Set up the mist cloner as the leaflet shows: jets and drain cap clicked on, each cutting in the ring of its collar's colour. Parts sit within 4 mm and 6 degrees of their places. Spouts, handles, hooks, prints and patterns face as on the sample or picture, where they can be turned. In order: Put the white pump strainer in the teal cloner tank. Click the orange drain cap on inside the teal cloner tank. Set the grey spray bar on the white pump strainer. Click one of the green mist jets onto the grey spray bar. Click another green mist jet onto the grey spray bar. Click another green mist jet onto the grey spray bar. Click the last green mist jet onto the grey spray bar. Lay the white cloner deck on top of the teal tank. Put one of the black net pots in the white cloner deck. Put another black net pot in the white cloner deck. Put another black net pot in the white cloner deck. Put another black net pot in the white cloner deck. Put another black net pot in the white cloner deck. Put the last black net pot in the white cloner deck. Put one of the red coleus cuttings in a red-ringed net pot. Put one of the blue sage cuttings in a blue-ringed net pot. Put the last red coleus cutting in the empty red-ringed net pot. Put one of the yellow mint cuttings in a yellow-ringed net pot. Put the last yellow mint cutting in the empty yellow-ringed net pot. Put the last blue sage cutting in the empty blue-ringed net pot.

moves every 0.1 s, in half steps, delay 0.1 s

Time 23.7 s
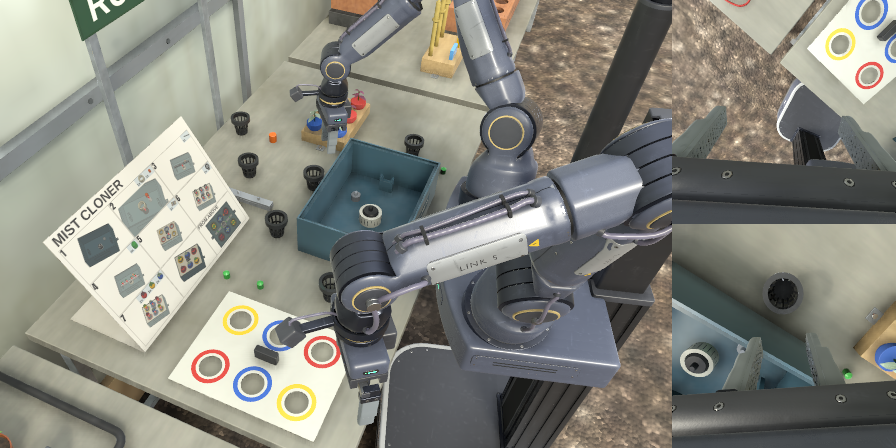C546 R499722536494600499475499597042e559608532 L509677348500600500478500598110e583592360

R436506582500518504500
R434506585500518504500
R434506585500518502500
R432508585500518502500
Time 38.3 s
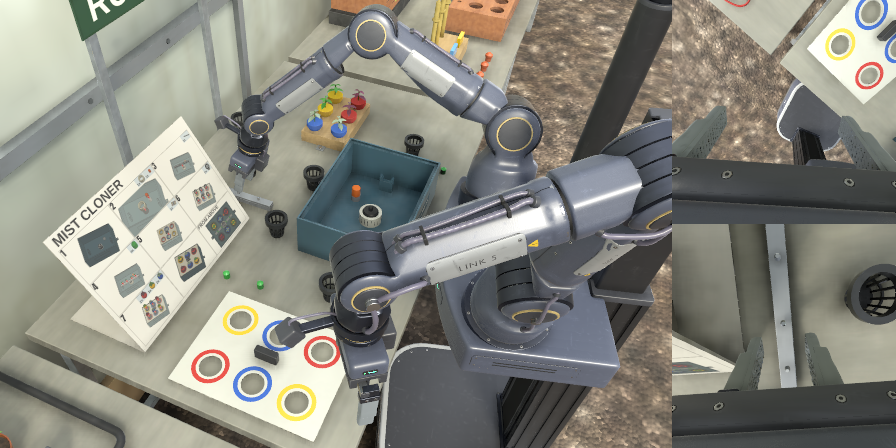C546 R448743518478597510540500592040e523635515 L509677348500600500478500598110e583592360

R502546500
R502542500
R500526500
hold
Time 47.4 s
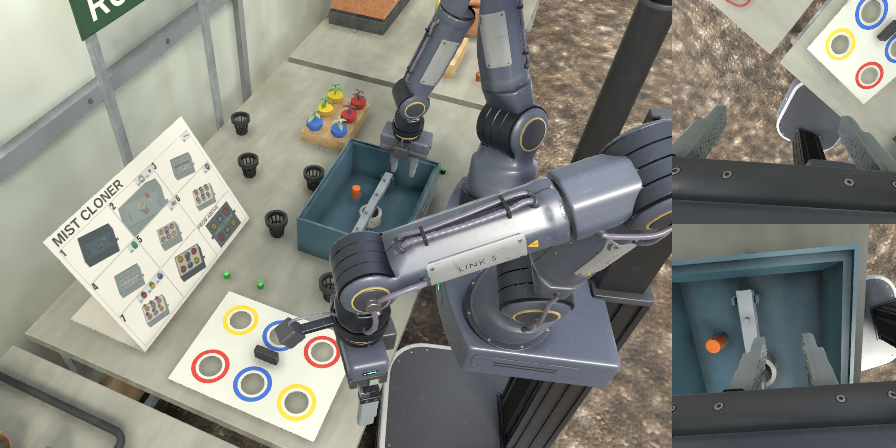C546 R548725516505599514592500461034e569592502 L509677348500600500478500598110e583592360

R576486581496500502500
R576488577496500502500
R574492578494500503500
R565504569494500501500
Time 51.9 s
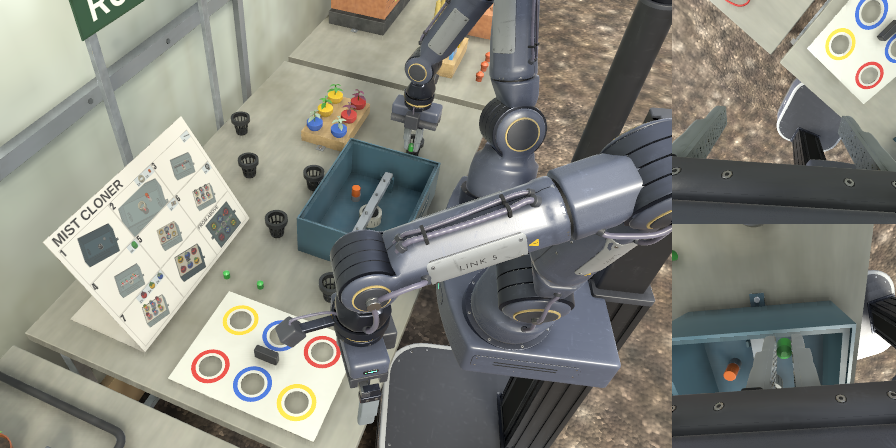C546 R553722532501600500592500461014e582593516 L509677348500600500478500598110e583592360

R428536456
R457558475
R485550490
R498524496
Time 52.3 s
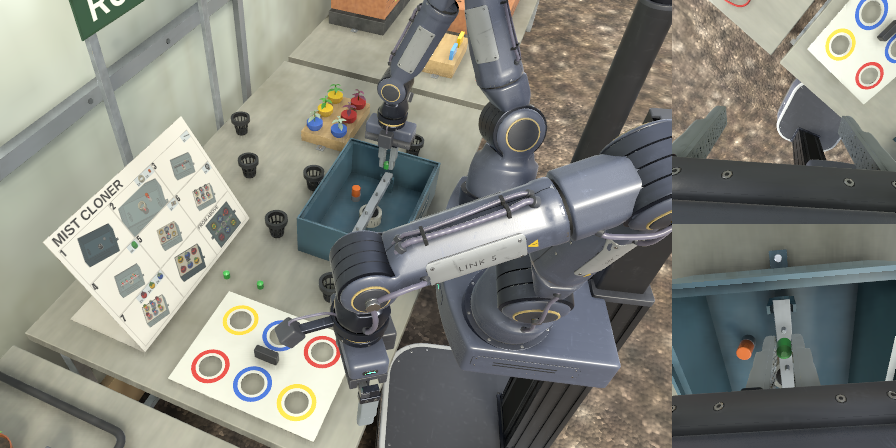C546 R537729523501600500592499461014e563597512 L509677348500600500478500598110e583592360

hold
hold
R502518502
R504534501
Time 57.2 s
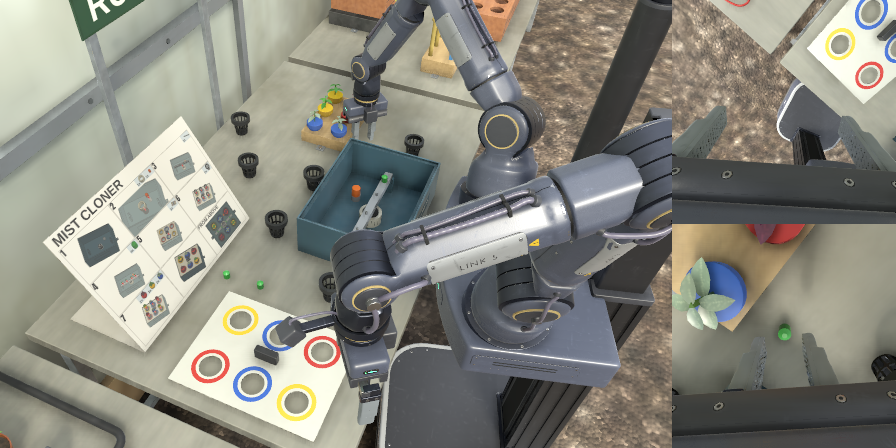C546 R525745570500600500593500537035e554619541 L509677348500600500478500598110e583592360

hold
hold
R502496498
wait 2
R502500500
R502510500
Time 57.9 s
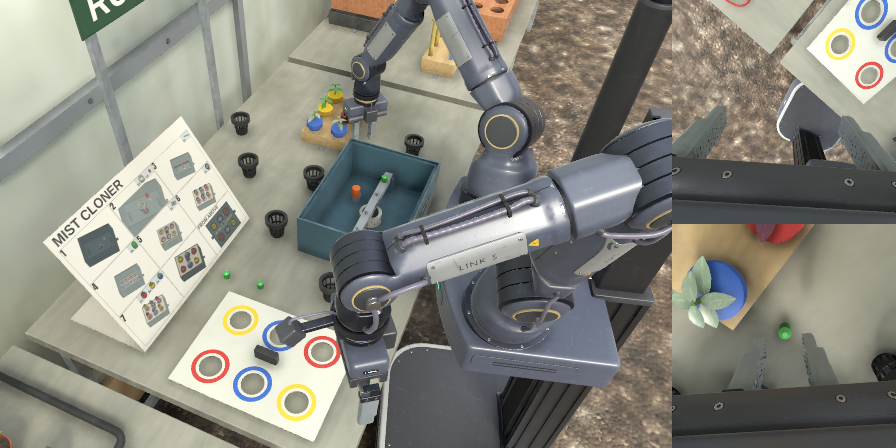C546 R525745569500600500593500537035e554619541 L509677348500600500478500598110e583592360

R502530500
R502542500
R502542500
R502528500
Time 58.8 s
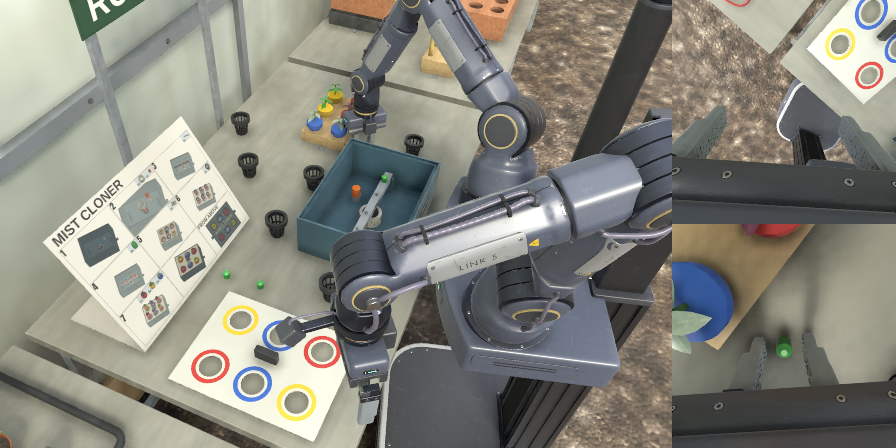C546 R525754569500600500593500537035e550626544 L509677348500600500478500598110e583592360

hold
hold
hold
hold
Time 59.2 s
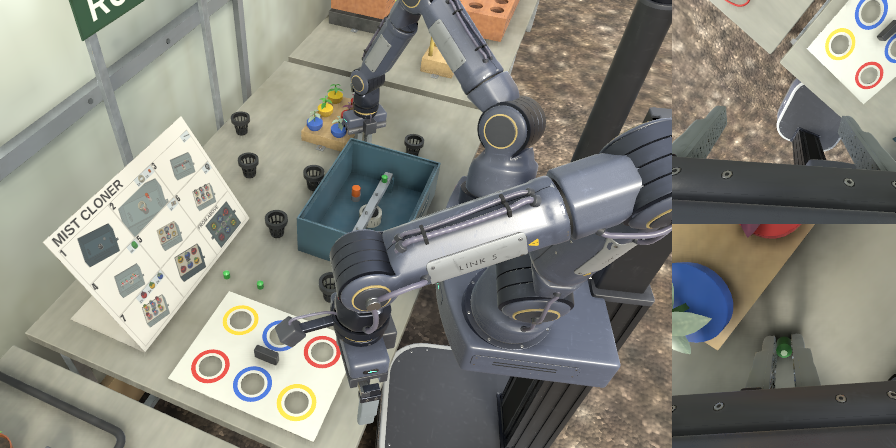C546 R525754570500600500593500537014e550626544 L509677348500600500478500598110e583592360

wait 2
R502460498500504500500
R502420498500508500500
R502396498500512500500
R503394492500516500500e546434460
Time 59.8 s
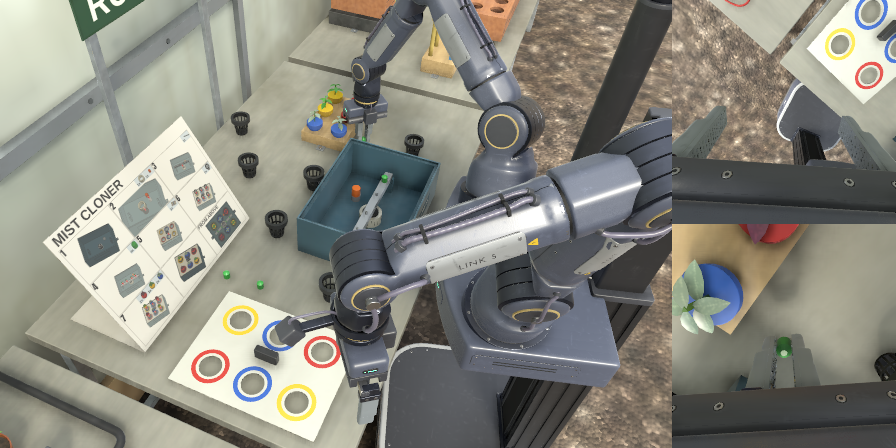C546 R525743569500600500594500533014e553620541 L509677348500600500478500598110e583592360

R503396473500520500500e549434452
R506408447500522500500e546438446
R508442418500522498500
R510472398500522498500
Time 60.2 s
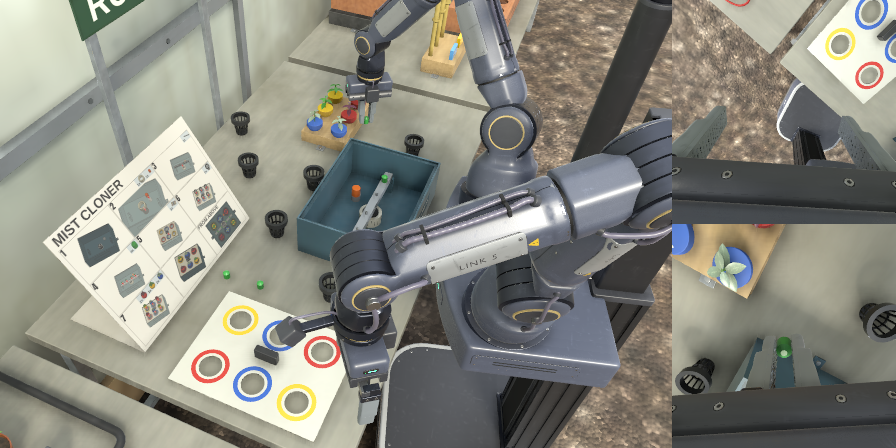C546 R526725564500600500598500521014e563605531 L509677348500600500478500598110e583592360

R511498394500520500500
R512508388498518500500
R513512390498518500500
R513514390500518500500
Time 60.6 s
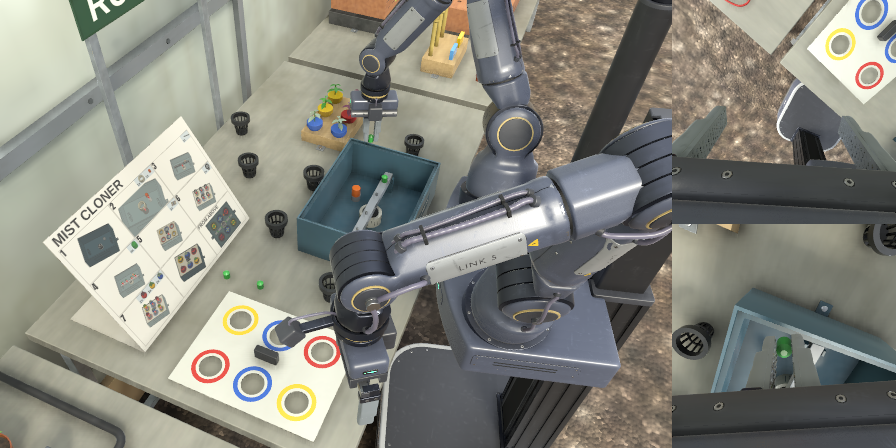C546 R528723538500600500600500504014e566599521 L509677348500600500478500598110e583592360

R513516390500518500500
R513520394498518500500
R511532412498516500500
R508540437500514500500
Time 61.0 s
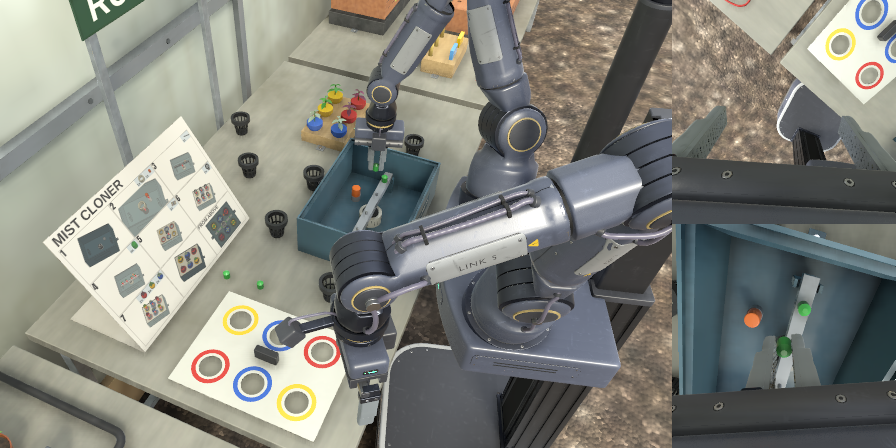C546 R530727515500600500600500491014e562597511 L509677348500600500478500598110e583592360

R504526469500510500500
R503508490
hold
hold
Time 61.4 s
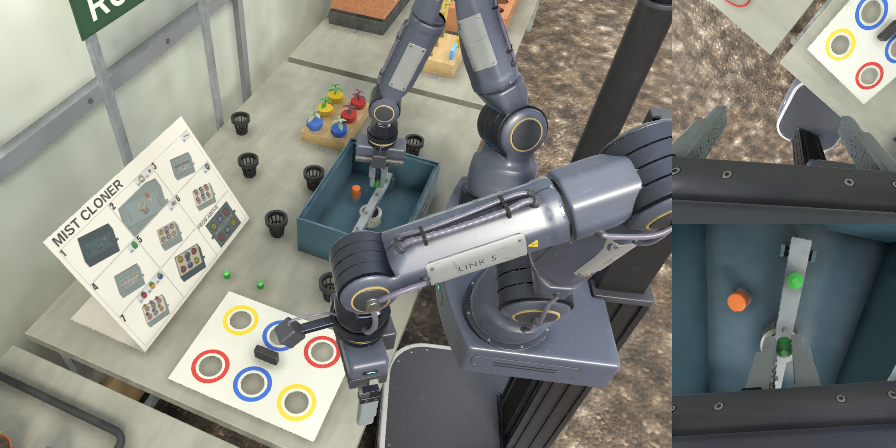C546 R531732509501600501599500485014e555599505 L509677348500600500478500598110e583592360

hold
hold
hold
R502500502
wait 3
R502518502
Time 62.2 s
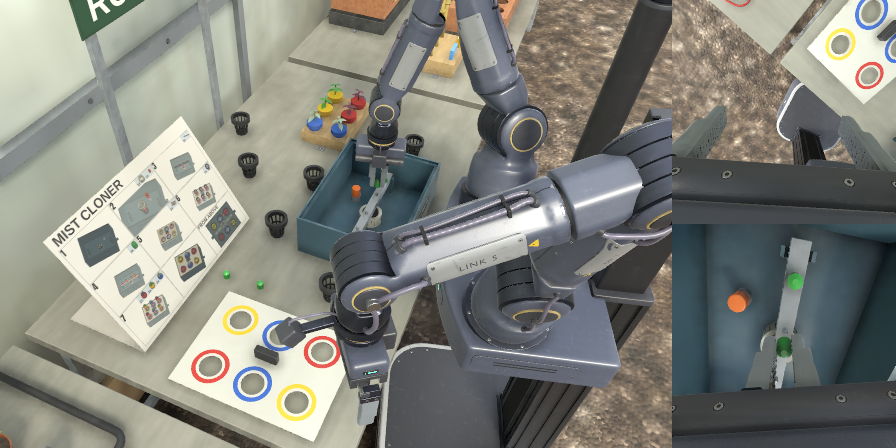C546 R531732509500600500599500485014e555599505 L509677348500600500478500598110e583592360

R502534502
R502530502
R502518502498500502500
R504514500
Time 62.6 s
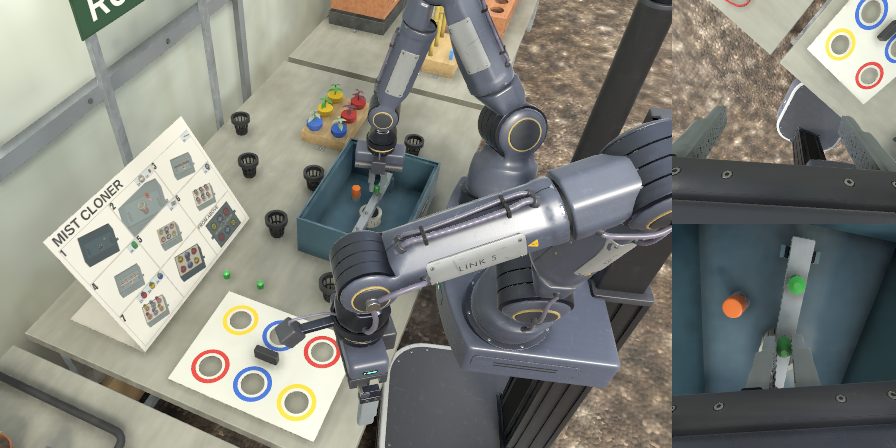C546 R531737509501600501599499485014e549602506 L509677348500600500478500598110e583592360

R504514500
hold
hold
hold
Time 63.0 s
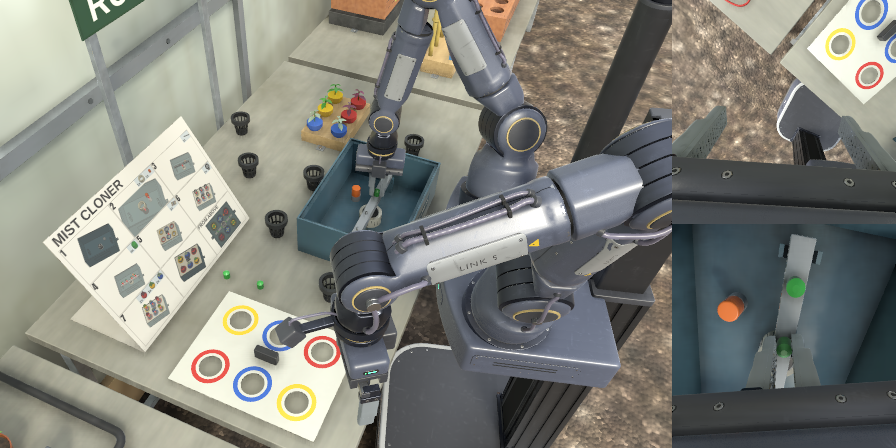C546 R531740509500600500599500485014e547604507 L509677348500600500478500598110e583592360

hold
R502500502500500500513
hold
hold
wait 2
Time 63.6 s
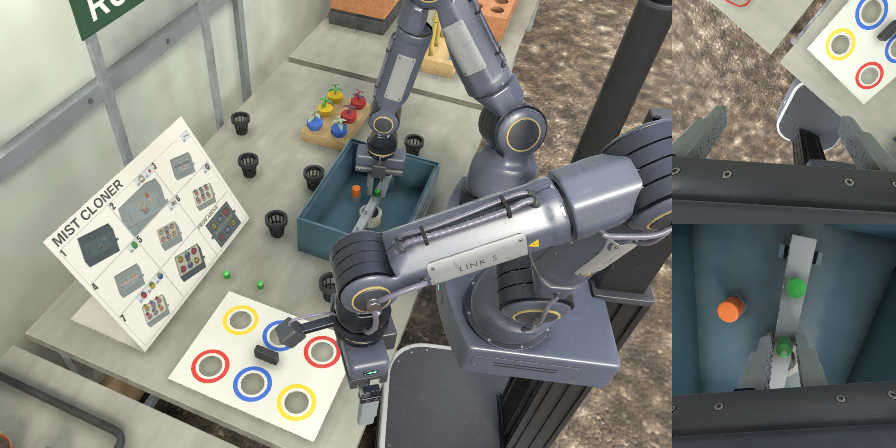C546 R531740509500600500599500485027e547604507 L509677348500600500478500598110e583592360

hold
R500460498
R495422495500500500508
R479410476
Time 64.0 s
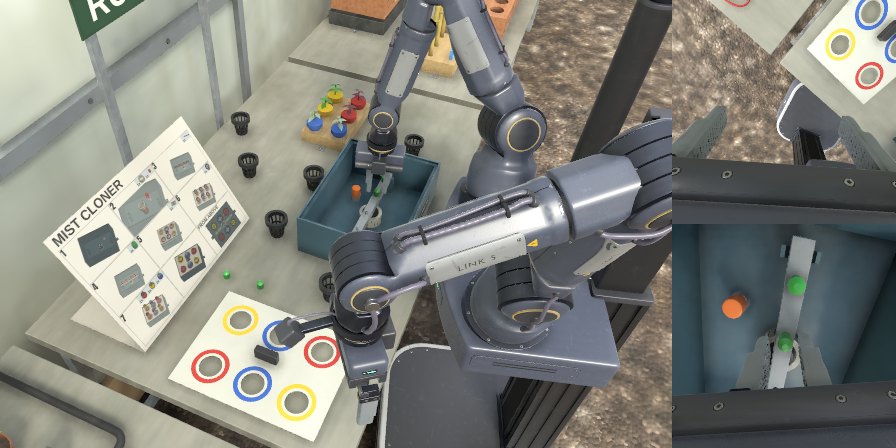C546 R531737509500600500599500485027e550602506 L509677348500600500478500598110e583592360

R456420457
R432450440e510490467
R421480429
R416500424
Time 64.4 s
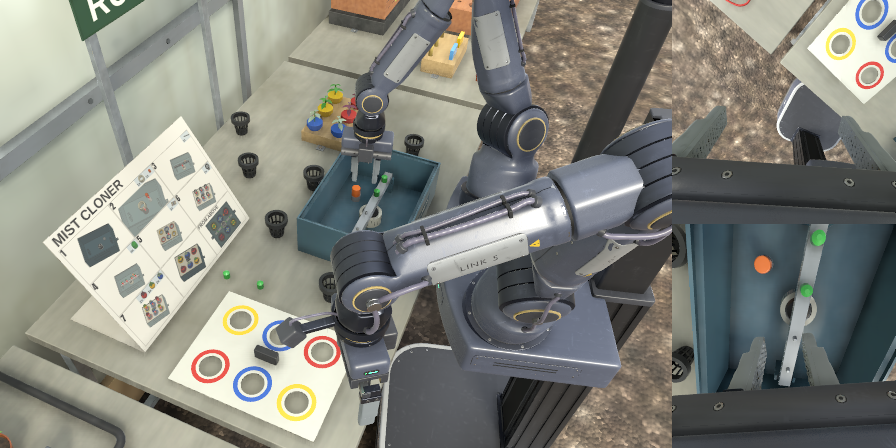C546 R520721499500600500599500485035e561595500 L510677348500600500478500598110e583592360

R416506420
R416508422
R416508422
R416508422
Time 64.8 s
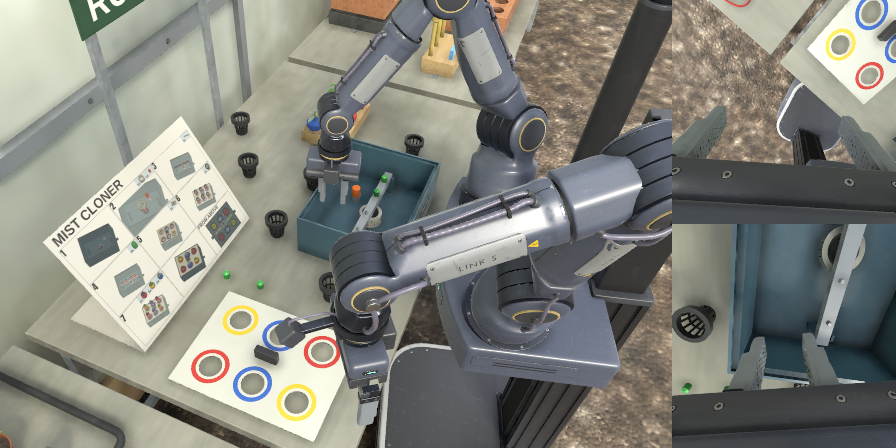C546 R501722482501600500599500485035e550600489 L509677348500600500478500598110e583592360

R420508425
R418508425
R418510425
R418514425
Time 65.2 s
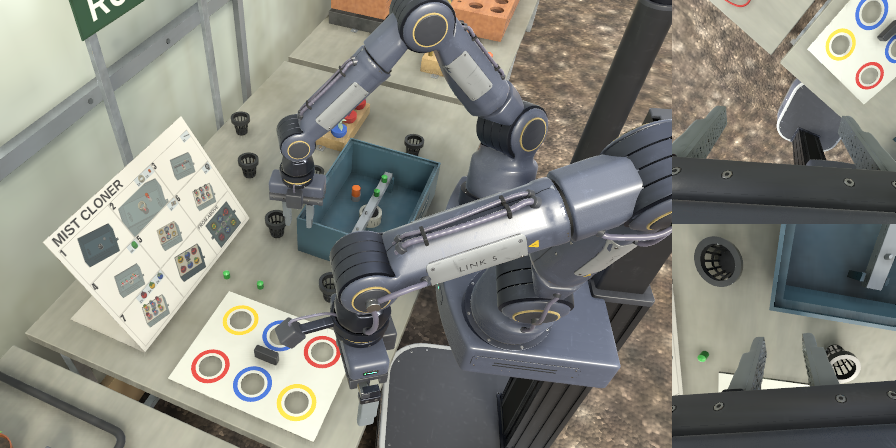C546 R483724465501600500599500485035e539609477 L509677348500600500478500598110e583592360

R421522427
R430546436
R444570450
R466580472
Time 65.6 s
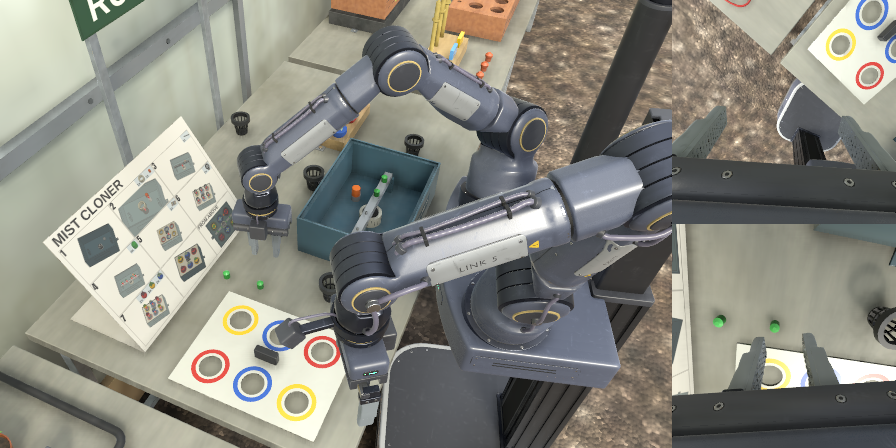C546 R468730451501600500599499485035e528624467 L509677348500600500478500598110e583592360

R487576490
R498546498
R500514502
hold
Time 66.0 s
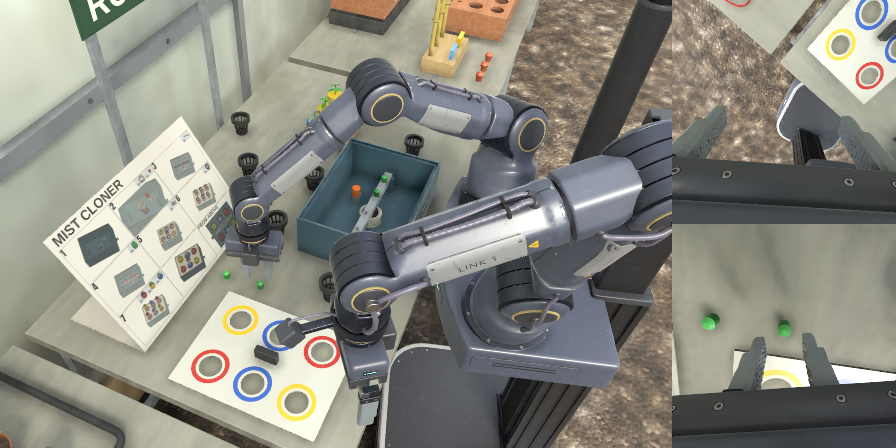C546 R463745447501600500599499485035e522636463 L509677348500600500478500598110e583592360

hold
hold
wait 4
R505518505500498500500
R507538507
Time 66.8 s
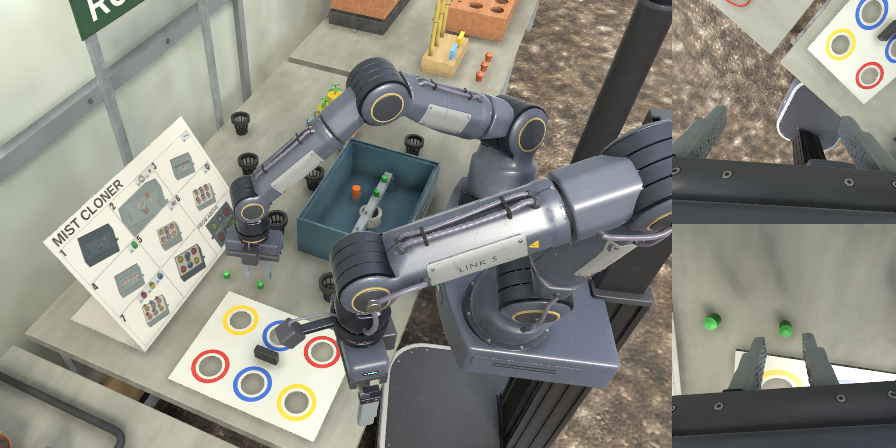C546 R463745447500600500599500485035e522636463 L509677348500600500478500598110e583592360

R507544505
R502536502
R502520500
hold
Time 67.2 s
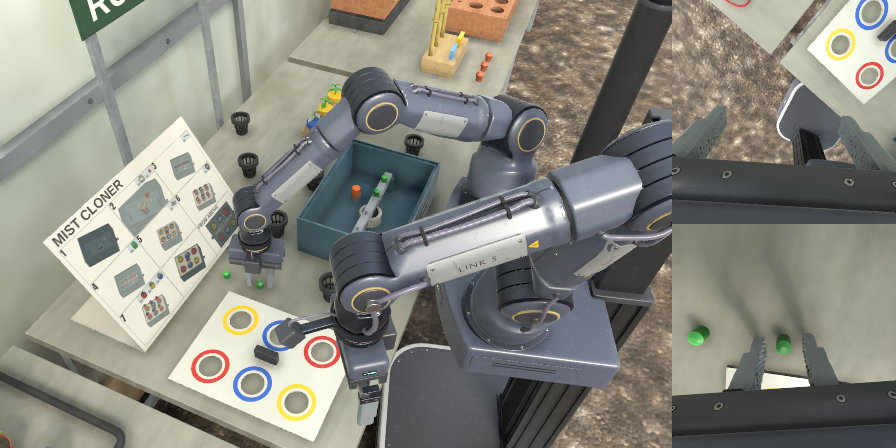C546 R464753448500600500599500486035e520641463 L509677348500600500478500598110e583592360

hold
R502498502500500500465
hold
hold
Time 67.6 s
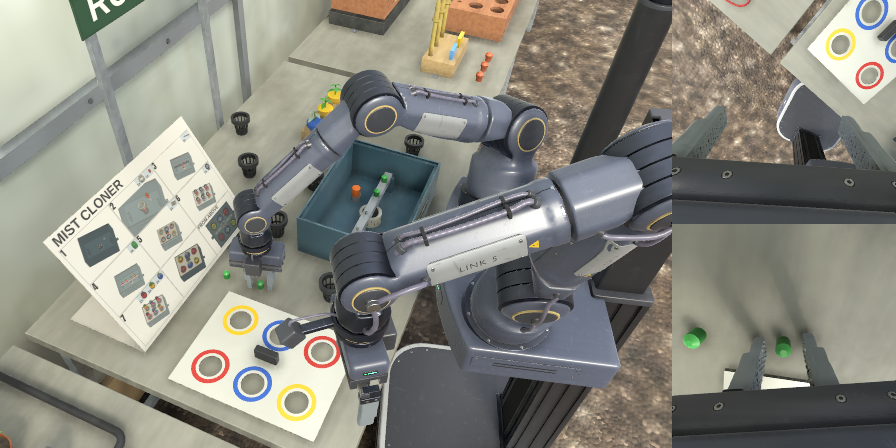C546 R464754448500600500599500486033e519642463 L509677348500600500478500598110e583592360

hold
hold
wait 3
R508464503
R517428506
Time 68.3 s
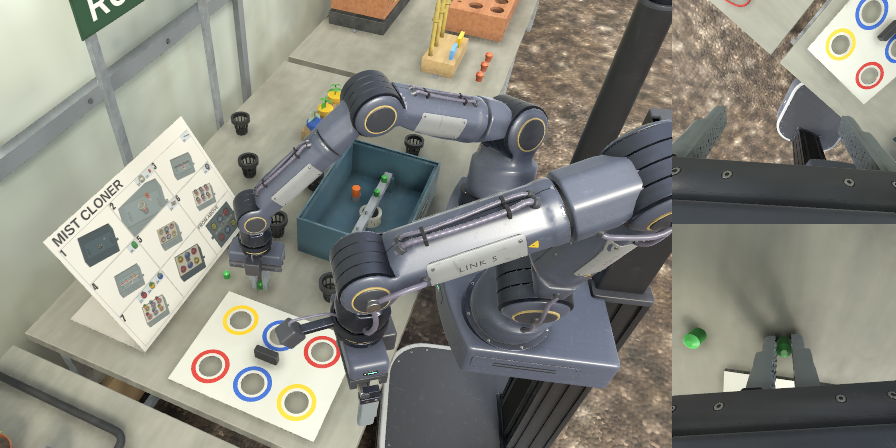C546 R464754448500600500599500486014e519642463 L509677348500600500478500598110e583592360

R525404509e534422518
R536402514e541418521
R545402521e549416522
R554410530e554418528
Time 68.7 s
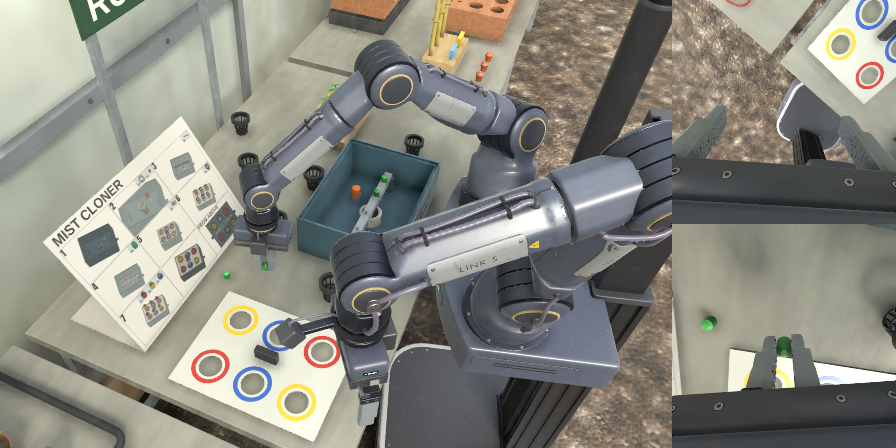C546 R469737449500600500599500486014e526627466 L509677348500600500478500598110e583592360

R568432542
R577456555
R582480564
R585500568
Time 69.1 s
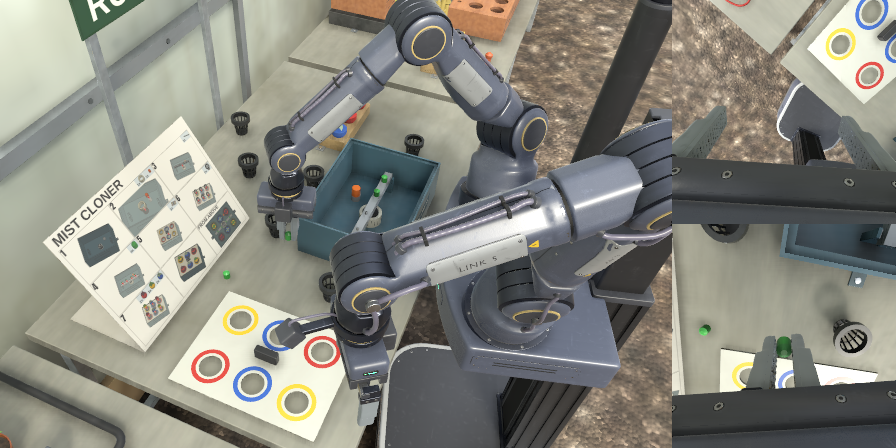C546 R482722458500600500599500486014e538610473 L509677348500600500478500598110e583592360

R583510568
R583510568
R583510570
R583512568
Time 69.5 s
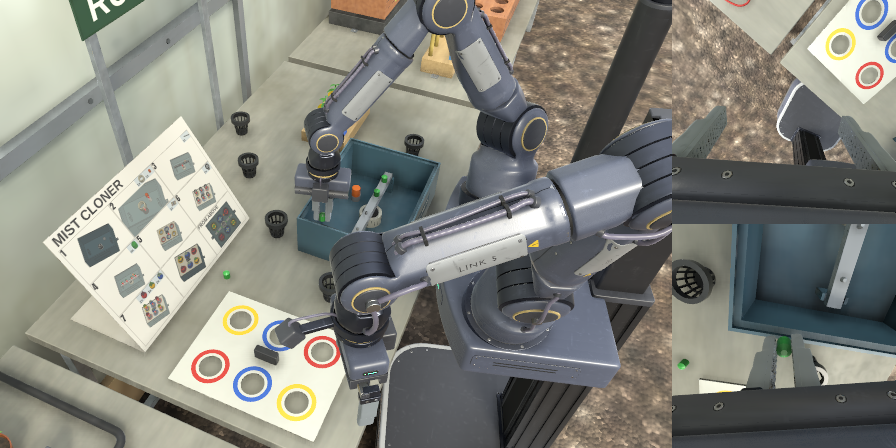C546 R498723471500600500599500486014e547602482 L509677348500600500478500598110e583592360

R583516570
R581520567
R567530554
R549538540
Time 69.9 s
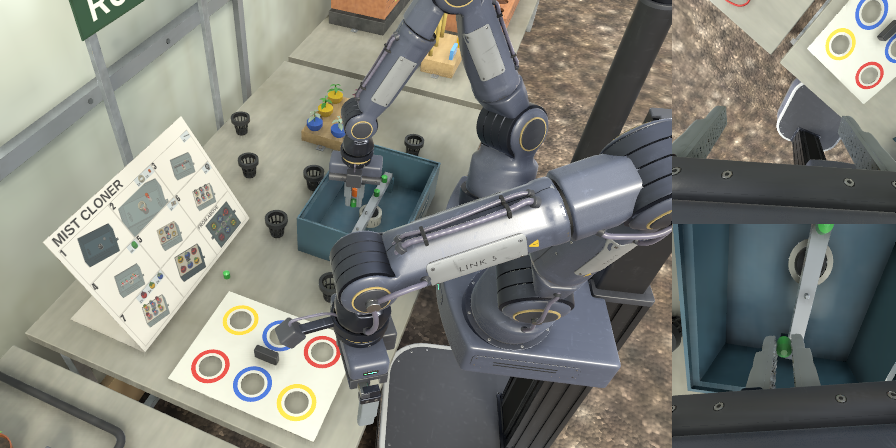C546 R517726487500600500599500486014e553598491 L509677348500600500478500598110e583592360

R527526523
hold
hold
hold
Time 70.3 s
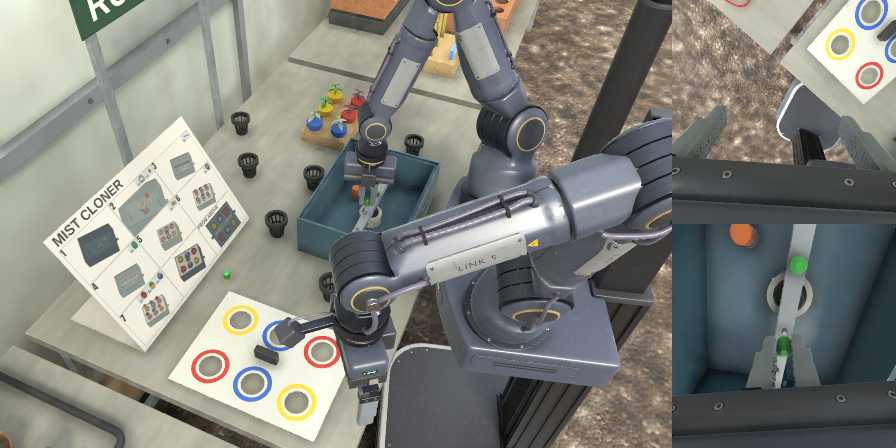C546 R524732493500600500599500486014e551599494 L509677348500600500478500598110e583592360

hold
hold
R502500500
hold
R502500500
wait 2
R502518502
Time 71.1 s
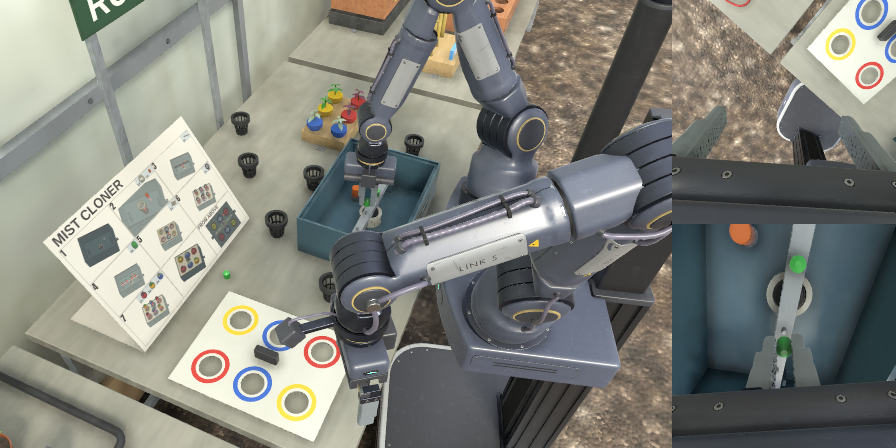C546 R524732492500600500599500486014e550599493 L509677348500600500478500598110e583592360

R502534502
R502532502
R502518500
R502514502
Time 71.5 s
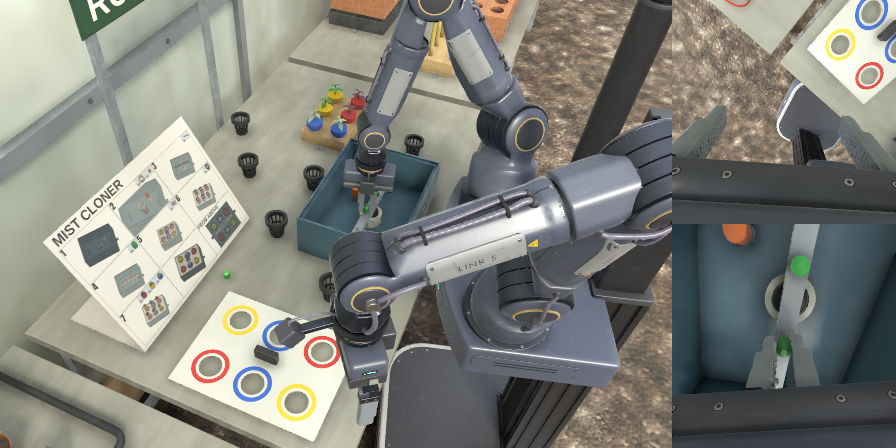C546 R524738492501600500599499486014e545603493 L509677348500600500478500598110e583592360

R502512502
R502508500
R502502500
hold
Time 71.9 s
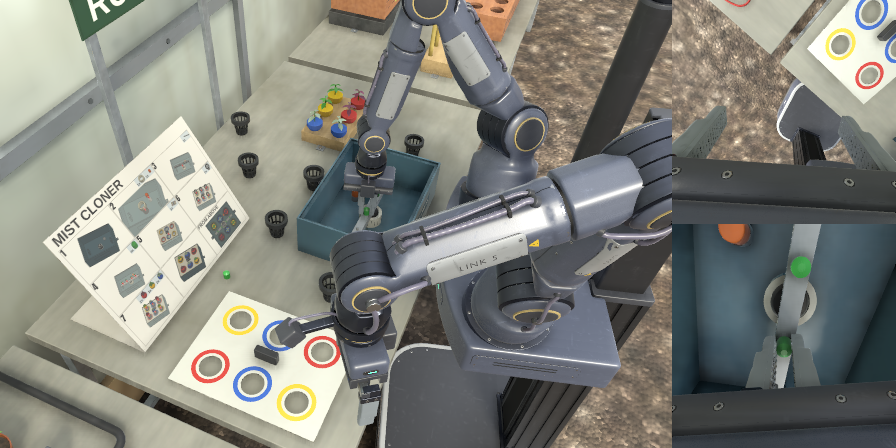C546 R524739493500600500599500486014e543605493 L509677348500600500478500598110e583592360

hold
R502508502
R502512502
R502514502
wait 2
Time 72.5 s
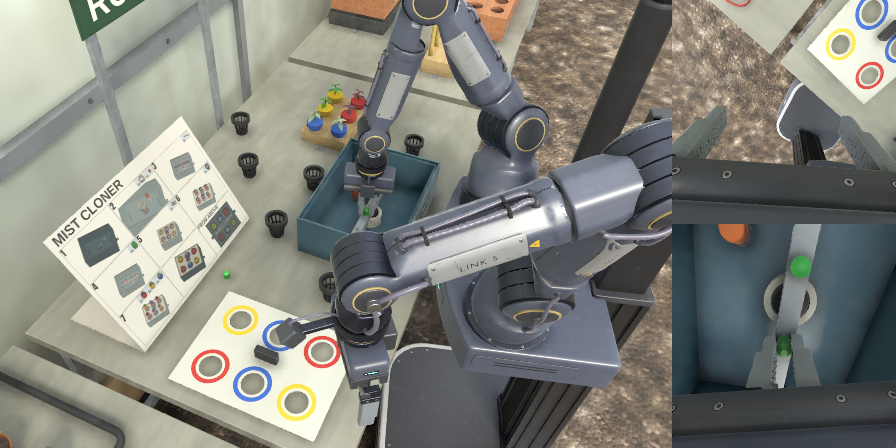C546 R524740492500600500599500486014e542605493 L510677348500600500478500598110e583592360

R502506500
R502502500500500500513
R502500500
hold
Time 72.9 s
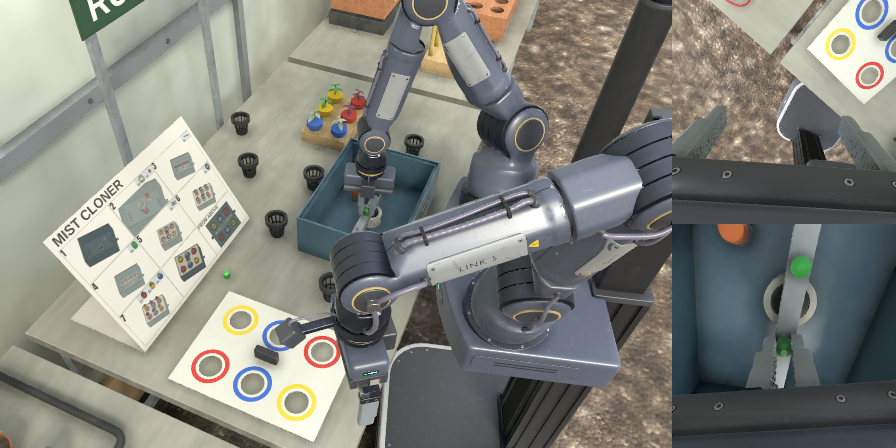C546 R524740493500600500599500486014e542605493 L509677348500600500478500598110e583592360

hold
hold
R502498502
hold
hold
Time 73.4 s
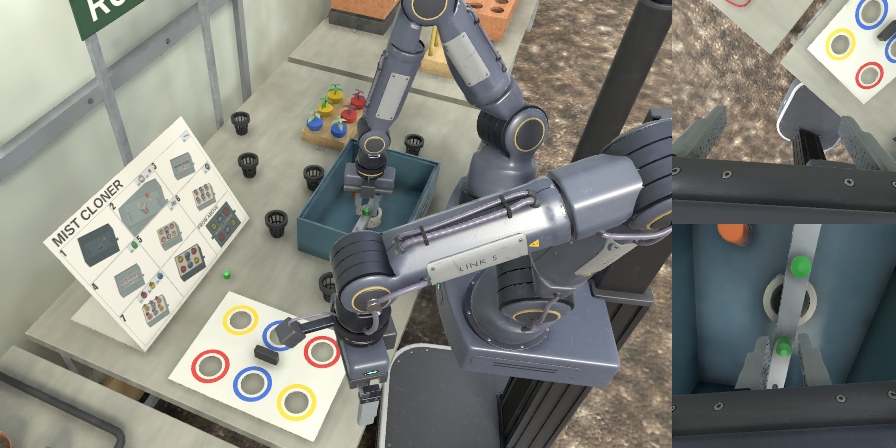C546 R524740492500600500599500486027e542605493 L509677348500600500478500598110e583592360

R502478502
R502458500500502502473
R502466500
R502488500500500500500
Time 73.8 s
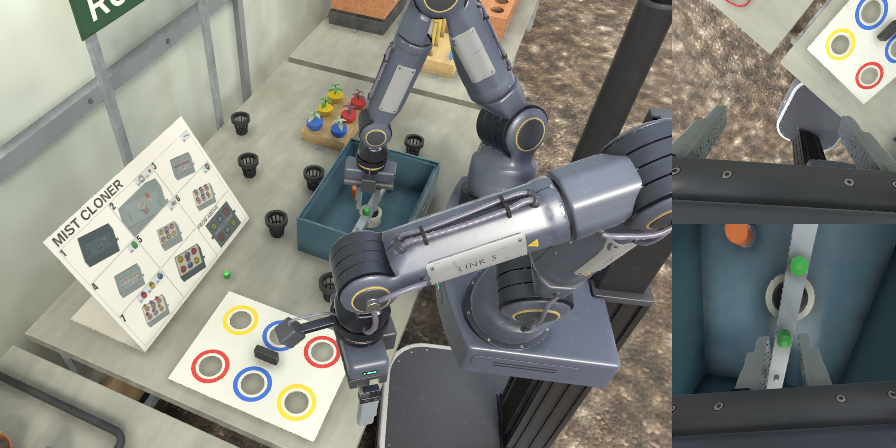C546 R524734492499600500599501486027e547602493 L509677348500600500478500598110e583592360

hold
hold
hold
R504500502
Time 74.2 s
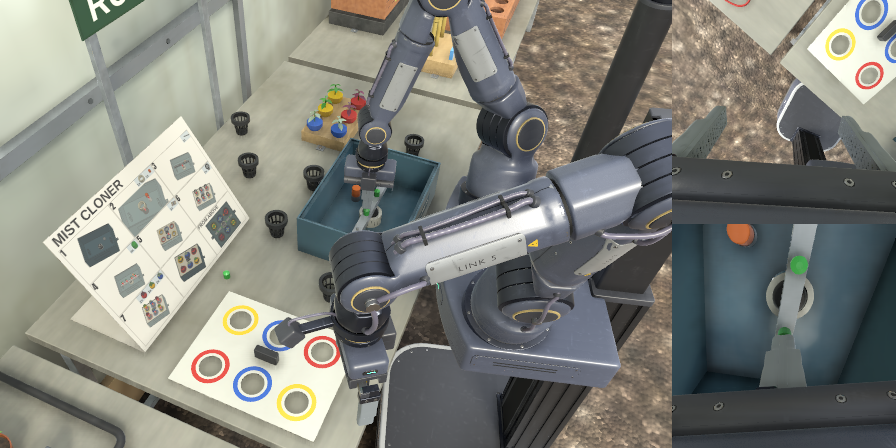C546 R524734492500600500599500486000e548601493 L509677348500600500478500598110e583592360

R502508502
R502518502
R500520500
R502520500
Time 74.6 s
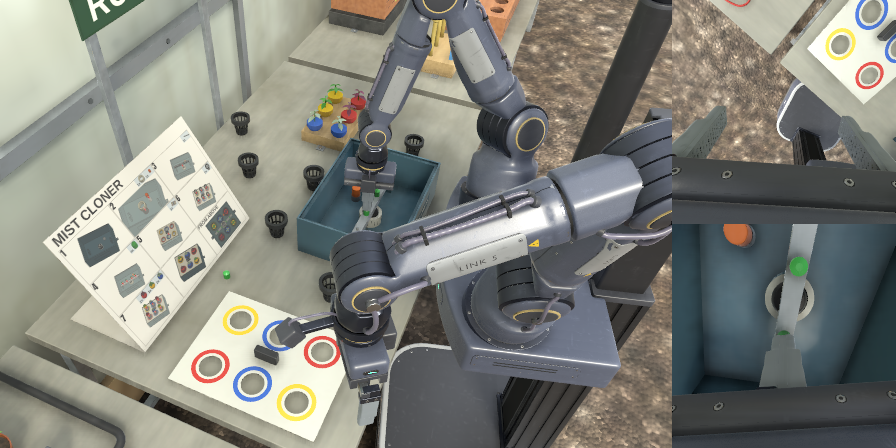C546 R524736493500600500599500486000e546602493 L509677348500600500478500598110e583592360

R502522500
hold
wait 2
R502526502
R502528502
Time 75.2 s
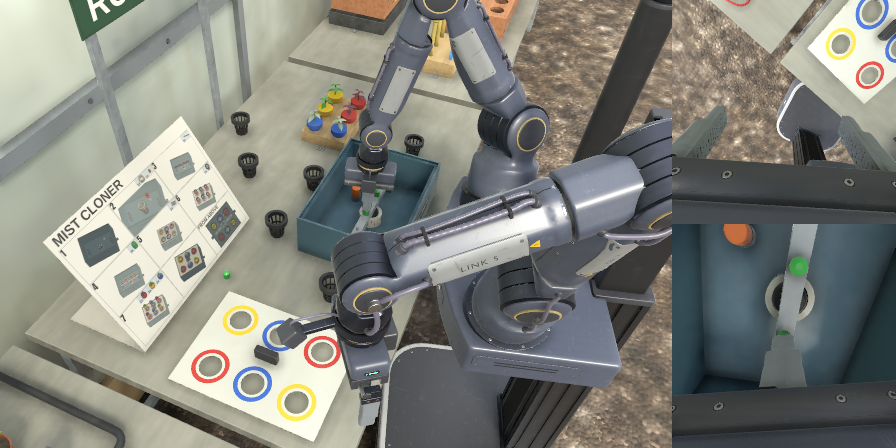C546 R524736493499600500599501486000e546602493 L510677348500600500478500598110e583592360

hold
hold
R502532500
hold
R502534502
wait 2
R500498500
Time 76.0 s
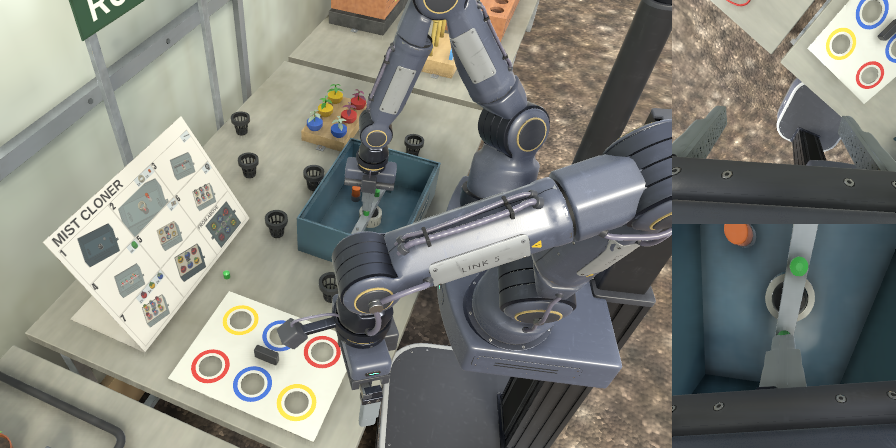C546 R524736493499600500599501486000e546602493 L510677348499600500478500598110e583592360

R494466497500500498535e535480506
R467444480
R441442465
R422460453
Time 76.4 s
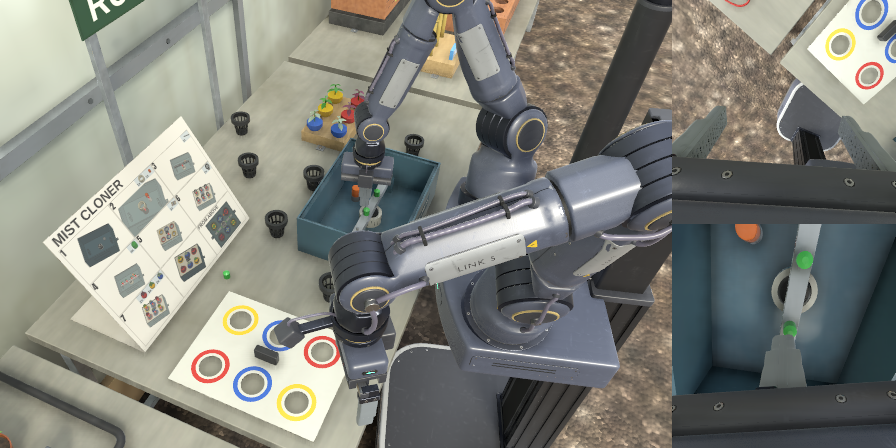C546 R521730491500600500599500486000e552599493 L509677348500600500478500598110e583593360

R413476450
R409486449
R411488450
R411488448
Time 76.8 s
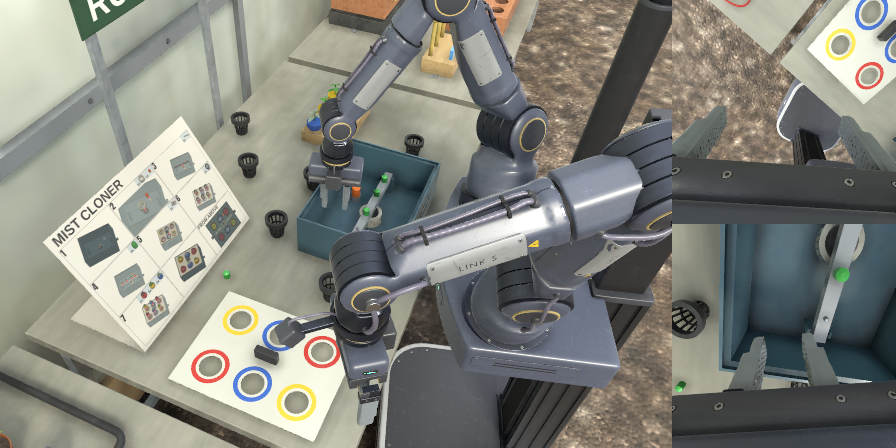C546 R502724480500600500599500486035e548601486 L509677348500600500478500598110e583592360

R411488448
R411490448
R409496451
R410508457
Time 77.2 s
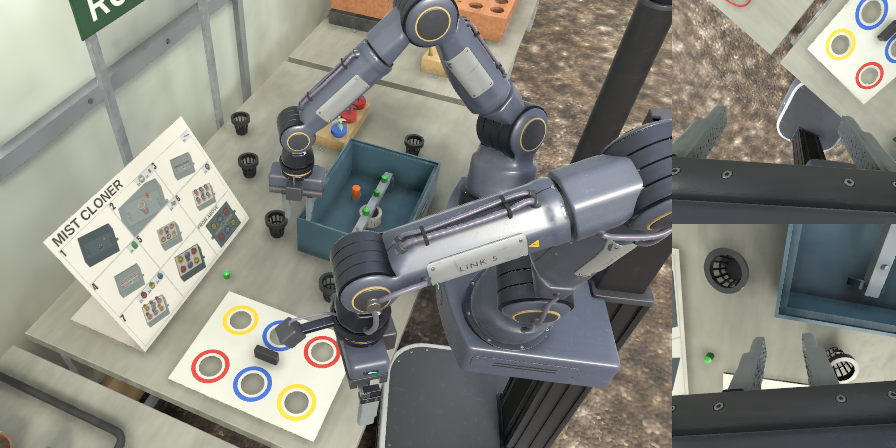C546 R482721469500600500599500486035e539609478 L509677348500600500478500598110e583592360

R411522461
R415540466
R418554472
R425566479
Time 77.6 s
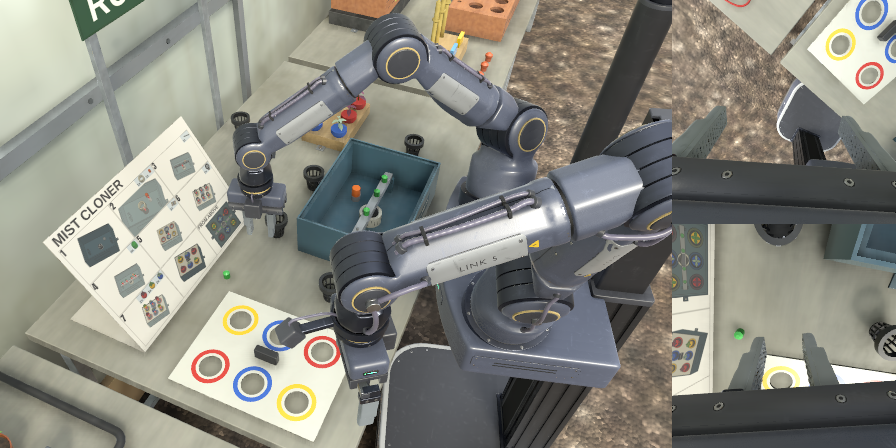C546 R463726460501600500599500486035e527624472 L509677348500600500478500598110e583592360

R430574484
R442568489
R453556492
R473532497
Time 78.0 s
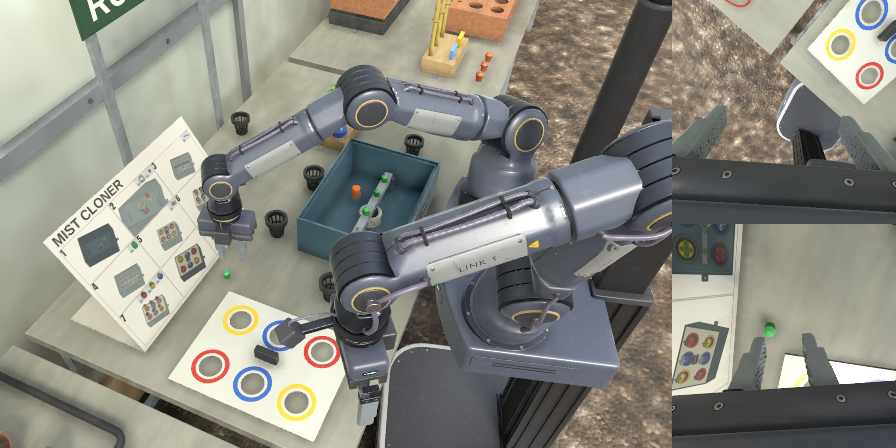C546 R449739456501600500599499486035e516646469 L509677348500600500478500598110e583592360

R492510501
hold
hold
hold
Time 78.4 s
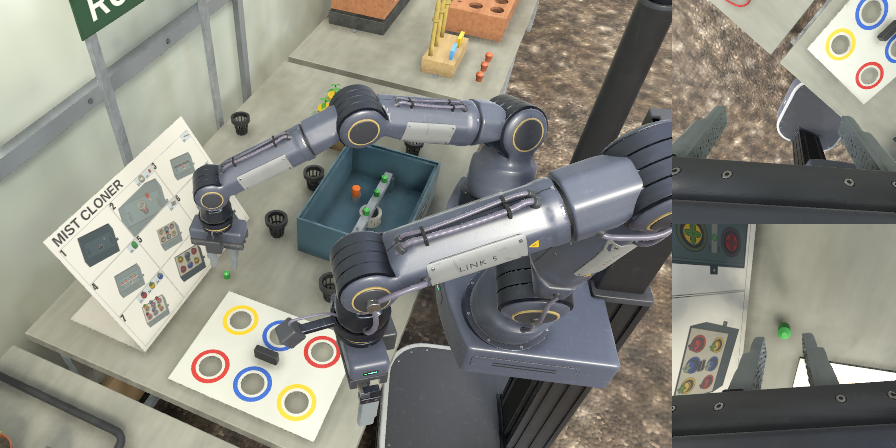C546 R444745455500600500599500486035e514653469 L509677348500600500478500598110e583592360

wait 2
R504498503
hold
R502498502
hold
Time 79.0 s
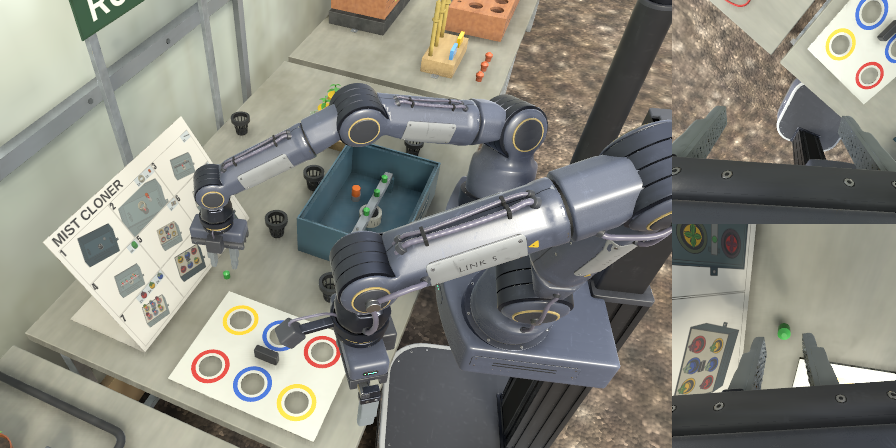C546 R444745455500600500599500486035e514653469 L509677348500600500478500598110e583592360

hold
R502520502
R502540502
R502544502
R500534502
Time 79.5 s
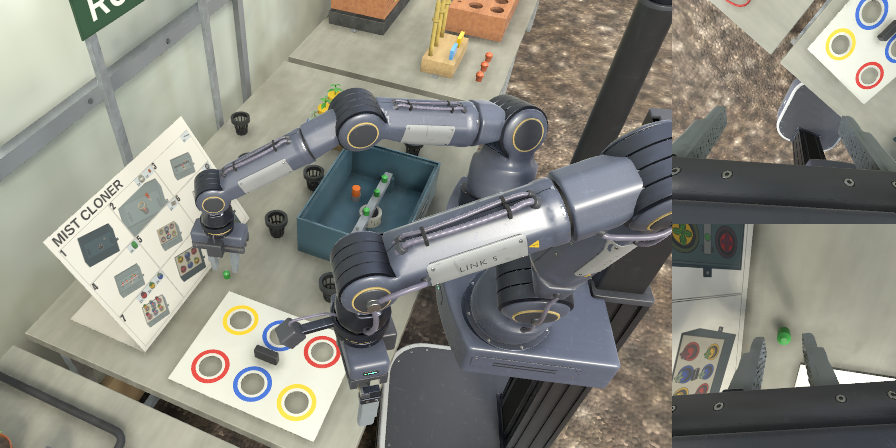C546 R444748455500600500599500486035e513656469 L509677348500600500478500598110e583592360

R502520500
hold
hold
R502498502500500500465
